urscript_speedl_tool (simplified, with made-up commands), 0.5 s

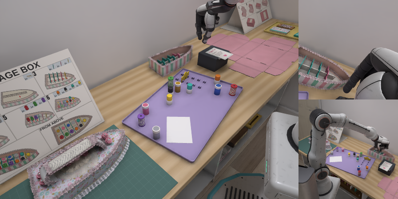R 226 390 906, -3 99 11, -38 -12 92, 2, tips 21 49 177, 22 84 178, 8 62 105, -14 57 94, -31 56 84. Base. Camera 570, -3 64 77, 100 5 0

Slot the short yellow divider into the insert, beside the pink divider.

speedl(in_tool([0.086, -0.039, 0.070, 0.00, 0.04, -0.36]), a=5)
rq_move(251)
set_thumb([0.000, 0.000, 0.000])
set_index([0.000, 0.000, 0.000])
set_middle([0.000, 0.000, 0.000])
set_ring([0.000, 0.000, 0.000])
set_little([0.000, 0.000, 0.000])
set_base([0.000, 0.000, 0.000])
